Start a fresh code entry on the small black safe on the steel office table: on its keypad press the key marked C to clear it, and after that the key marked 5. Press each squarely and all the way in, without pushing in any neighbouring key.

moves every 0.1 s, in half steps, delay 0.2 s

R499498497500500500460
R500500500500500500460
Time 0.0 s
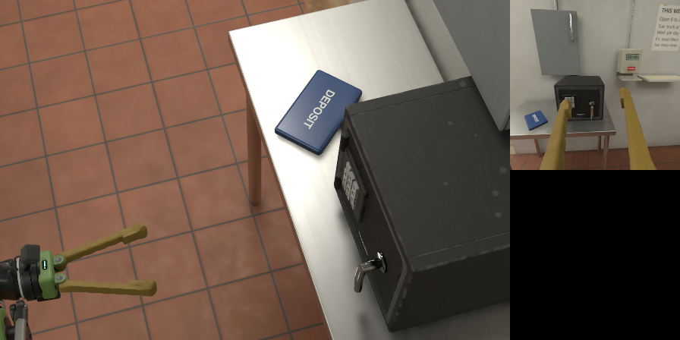C560 R458803385598507520521479405096e423728255

R503504504502500501460
R516518517502496505460
R535538536500494509460
R546550551501492512460
R551558558502490514460
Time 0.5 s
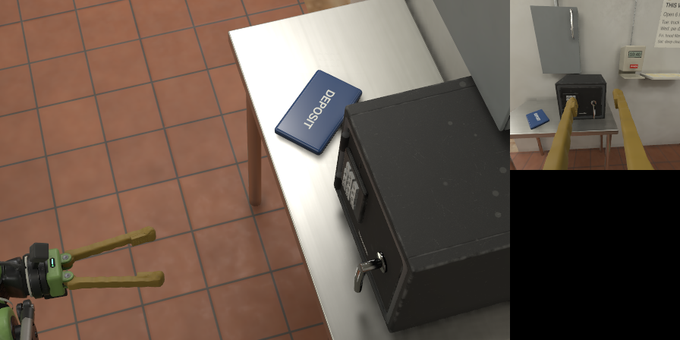C560 R463808389597510522524480405063e421727259

R552560556502490517460
R553560559501490516460
R553560559501488516464
R553562559501488516500
R553562559500490518500
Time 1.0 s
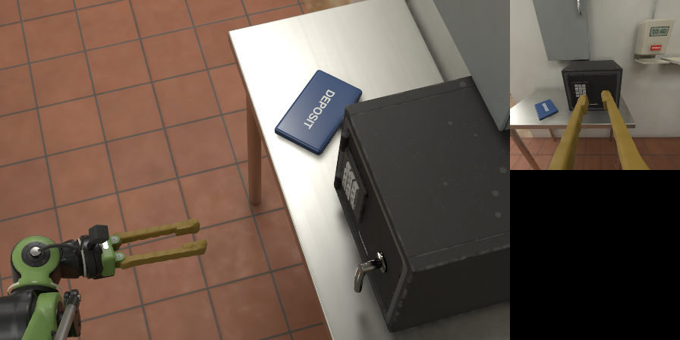C560 R478825406592523531534485407018e419727275

R552562561500490518500
R551560558501490516500
R553560559498490517500
R553560559498490517500
R553560559498490517500
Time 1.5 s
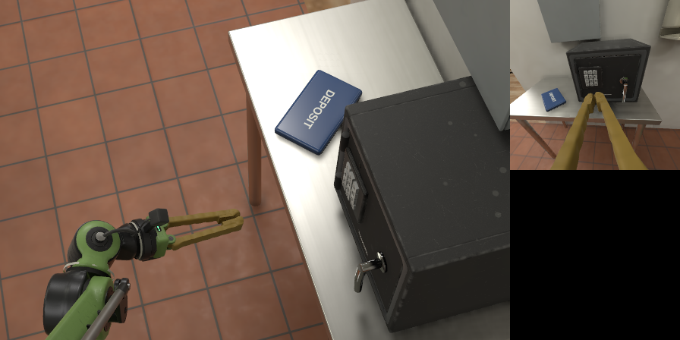C560 R494842423585536538544491411000e422729294

R554560560498490517500
R555558558498490517500
R556556556496492516500
R559552556496492516500
R558544548497492514500
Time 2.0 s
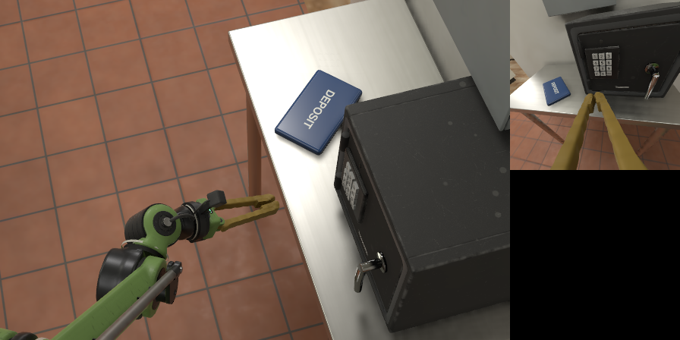C560 R510859440575549544552496415000e431735313

R555532538498492512500
R544518528497494510500
R534508518499496506500
R520502508
R511498501499500502500
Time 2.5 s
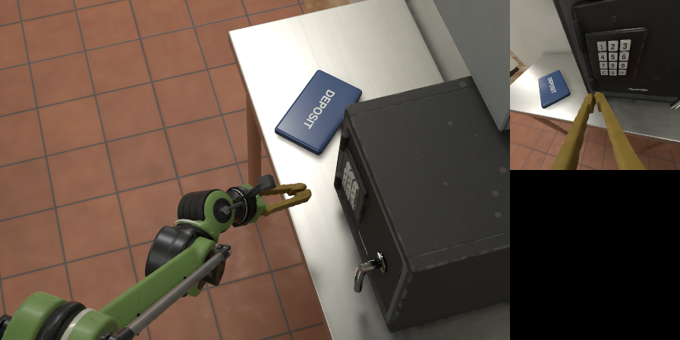C560 R524868450567557547557500418000e439740322

hold
hold
hold
R498498499
hold
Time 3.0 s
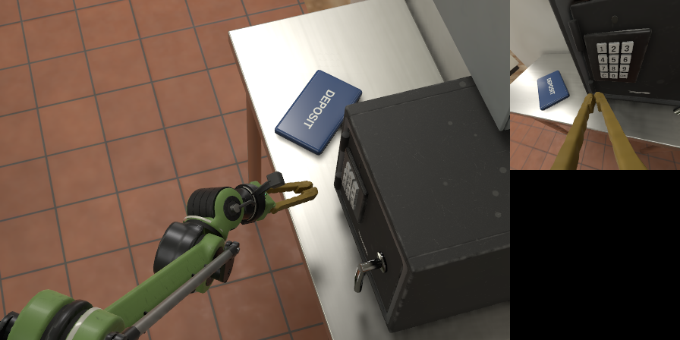C560 R525868450567558546557500418000e440740322

R497496496
hold
hold
hold
hold
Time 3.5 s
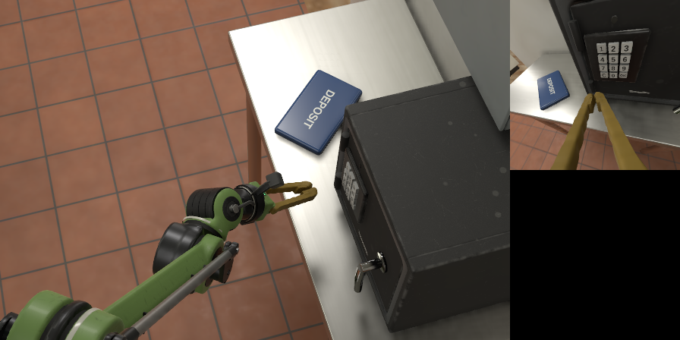C560 R525868450567558546557500418000e440740322

R504498500
R509498500
R509498500
R509498500
R511500501
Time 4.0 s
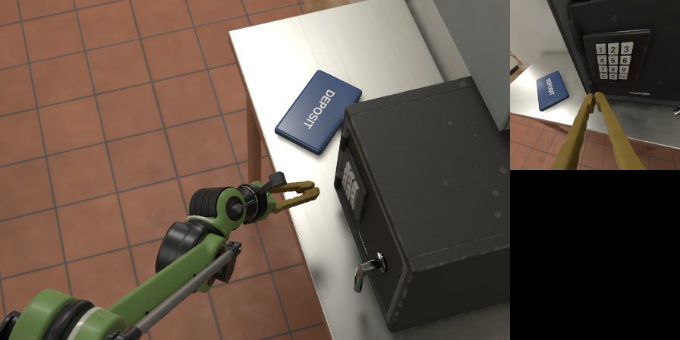C560 R527868450567558546557500418000e440740322

R511498501
R509498500
R509498500
R509498500
R511498501
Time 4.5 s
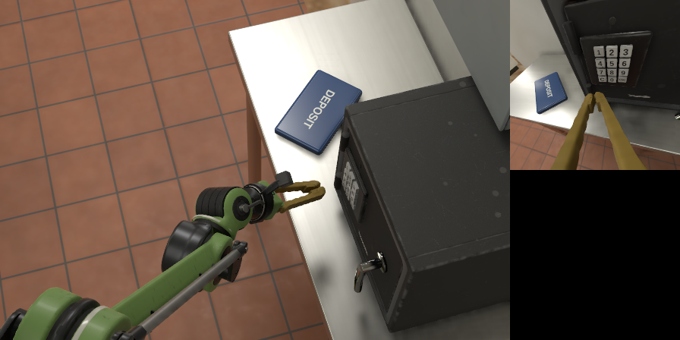C560 R530869451567558546557500418000e442741323

R511498501
R509498500
R509498500
R508498502
R508498502
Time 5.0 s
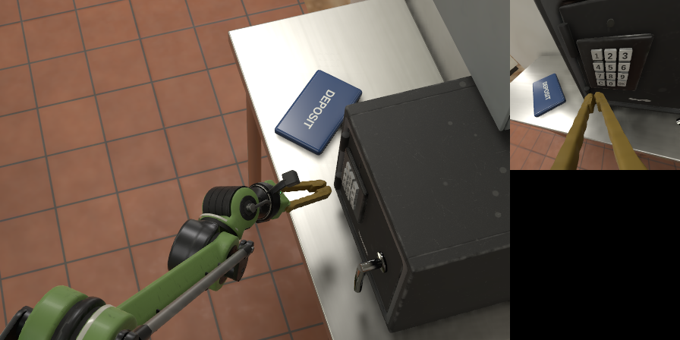C560 R533869451567558546557500418000e443742324

R509496500
R511498501
R509498500
R509498500
R511496501
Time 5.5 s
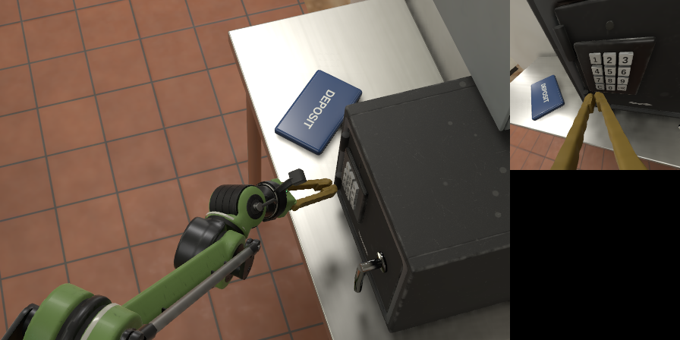C560 R536869452567558546557500418000e444742325

R511498501
R509498500
R506496501
R506496501
R504498500
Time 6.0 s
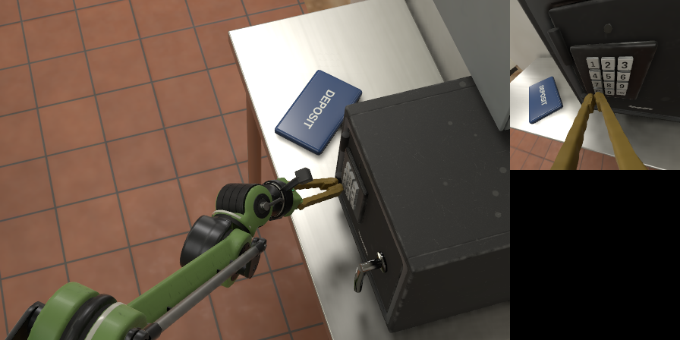C560 R538869453567558546557500418000e446743325

R504498500
R504498500
R504498500
R499498497
hold
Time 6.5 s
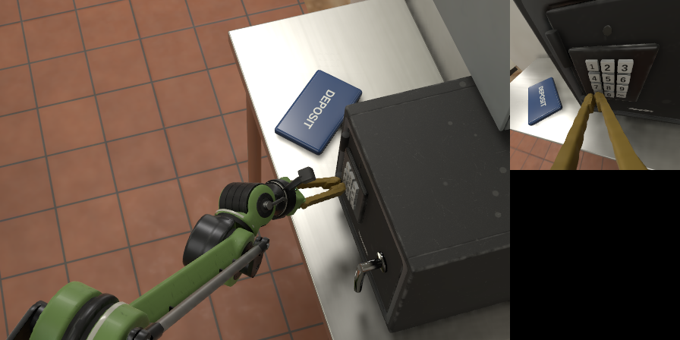C560 R539869453567558546557500418000e446743326

hold
hold
hold
hold
R490496497
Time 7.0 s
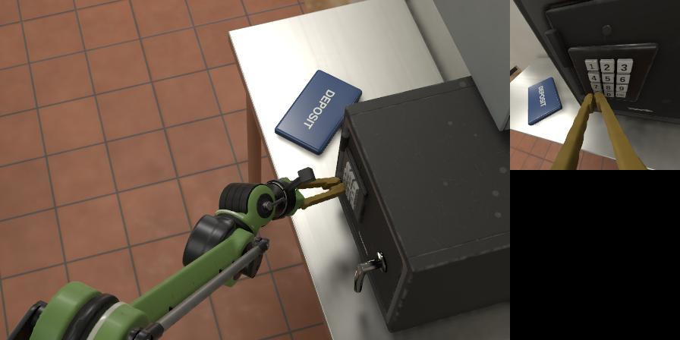C560 R539869453567558546557500418000e446743326

R481494493
R485478485
R495460479
R501454476
R507456479
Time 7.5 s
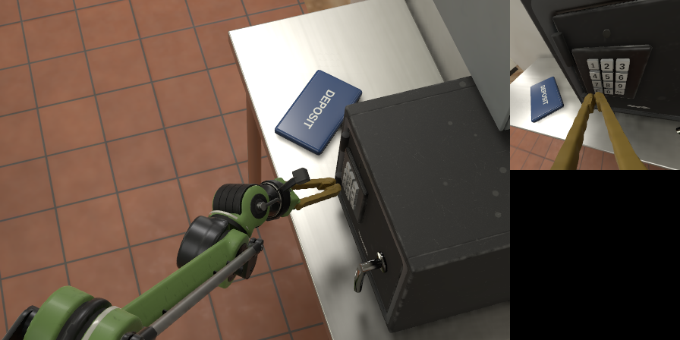C560 R537863450567558546557500418000e443741321

R509468487
R508480493
hold
hold
hold
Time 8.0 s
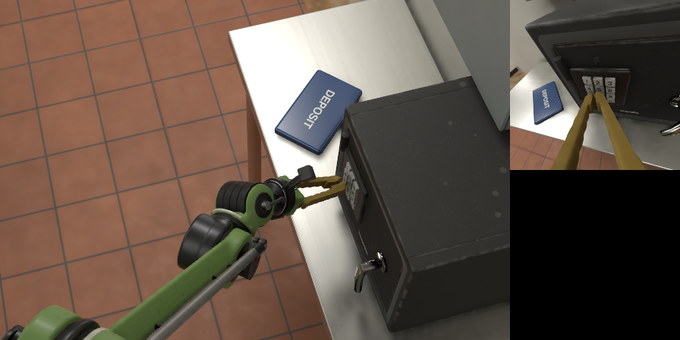C560 R539858447567558546557500418000e442738315

R501496498
R505496498
R507498499
R506498501
R504496500
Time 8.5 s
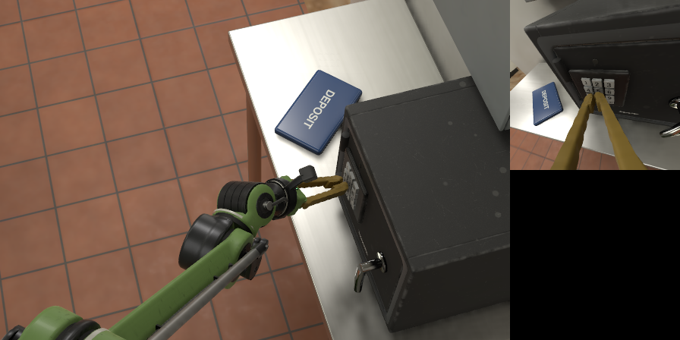C560 R540858447567558546557500418000e442738316

R505496498
R505498498
R504498500
R506498501
R499498497
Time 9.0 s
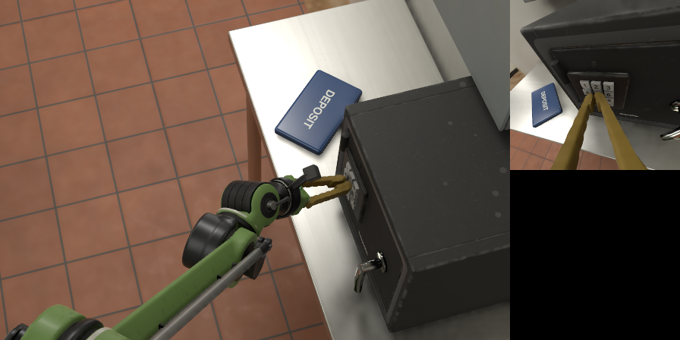C560 R541858447567558546557500418000e443738316

hold
hold
R500498500
hold
hold
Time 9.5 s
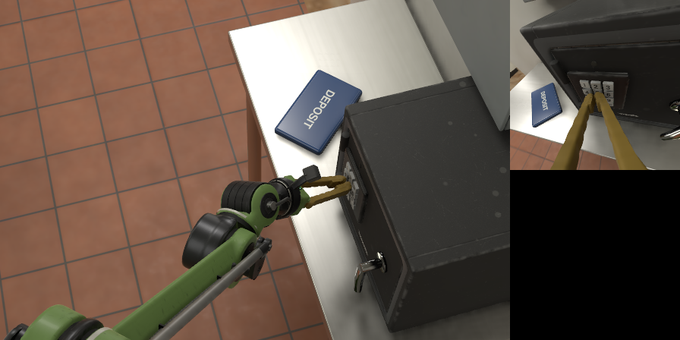C560 R541858447567558546557500418000e443738316

R487496495
R475496492
R479496493
hold
hold
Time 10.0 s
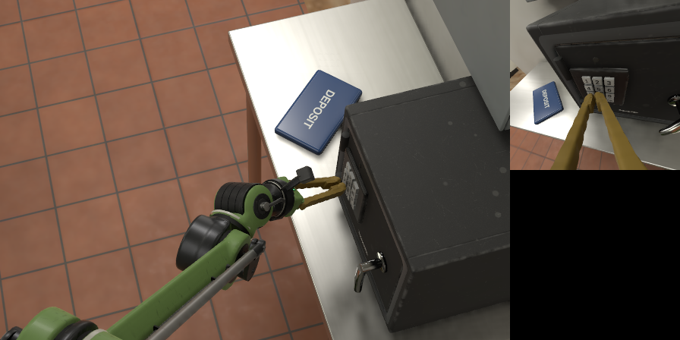C560 R537858446567558546557500418000e441737315

hold
R485496494500500500540
R468494488500500500540
R456490481500500500540
R452488479500500500540
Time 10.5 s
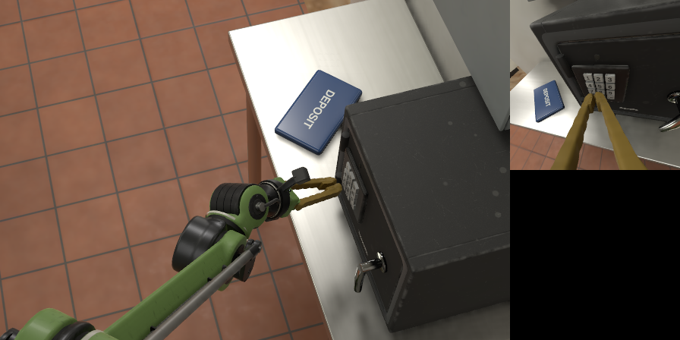C560 R534858446567558546557500418005e440737314

R449482478500500500540
R448476475500500500540
R451472472500500500540
R455472474502500501540
R463474476500500500540
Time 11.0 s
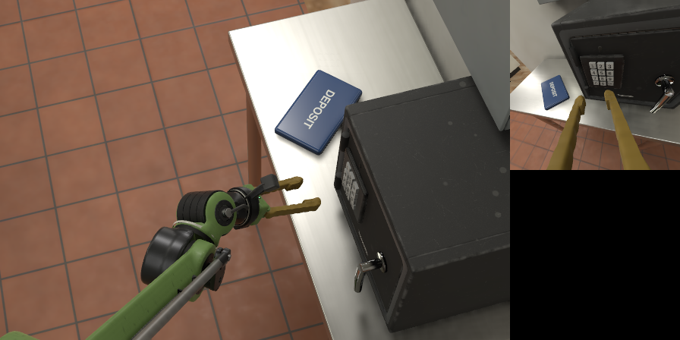C560 R520853440567558546557500418048e432732304

R470478480500500500539
R478482486
R485488490
hold
R496496498
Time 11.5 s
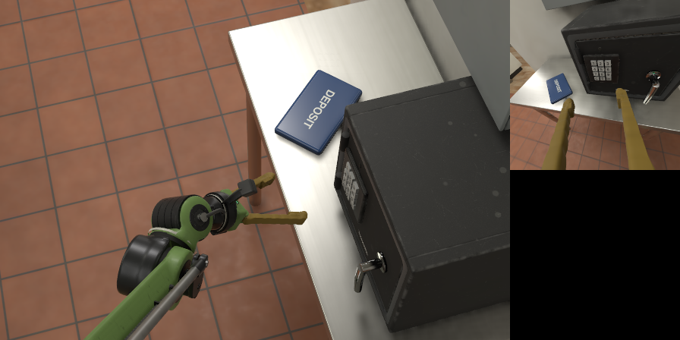C560 R513848435567558546557500418093e428730296

R499496497
hold
hold
hold
hold
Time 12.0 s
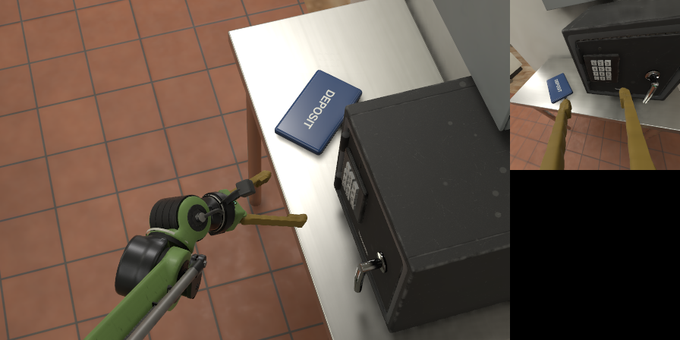C560 R512848435567558546557500418096e428730296

hold
hold
hold
hold
hold
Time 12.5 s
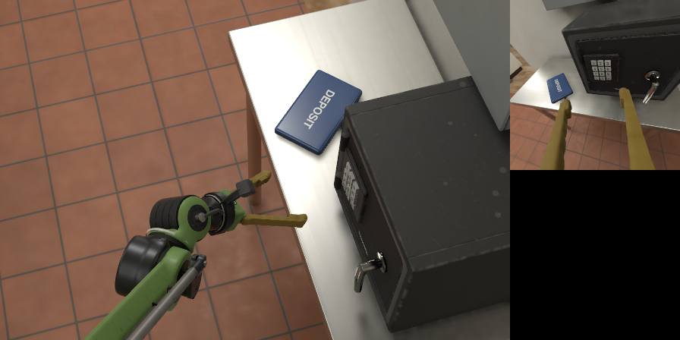C560 R512848435567558546557500418096e428730296

hold
hold
hold
hold
hold
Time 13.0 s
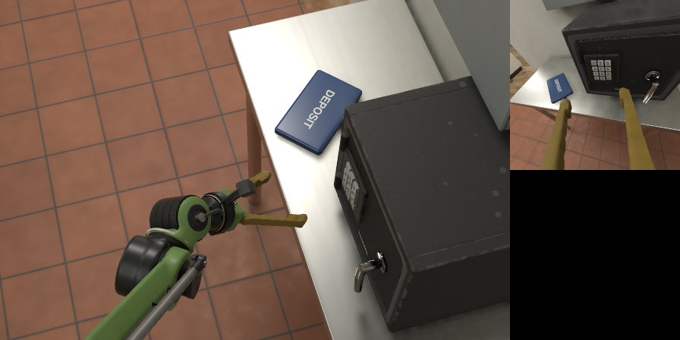C560 R512848435567558546557500418096e428730296

hold
hold
hold
hold
hold
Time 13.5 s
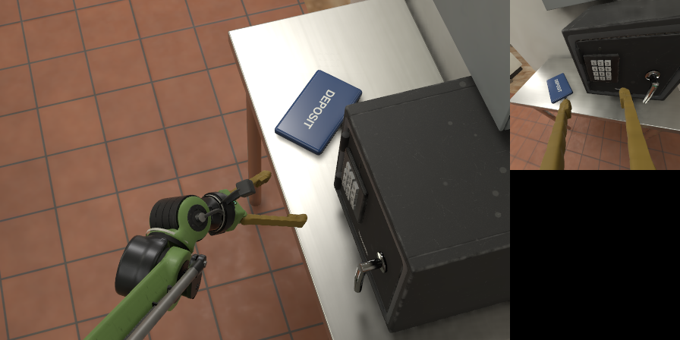C560 R512848435567558546557500418096e428730296

done
